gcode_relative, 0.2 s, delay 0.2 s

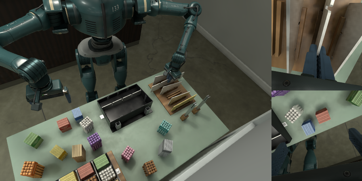R 467 -288 324, 0 0 -100, 0 -100 0, 110. L 326 378 74, 1 0 -100, -98 -22 -1, 3. Base. Camera 865 -137 957, -49 26 -83, 32 94 10

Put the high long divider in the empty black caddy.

T2 G91 G1 X0.9 Y-0.3 Z2.1 A0.0 B0.0 C0.0 S0.2
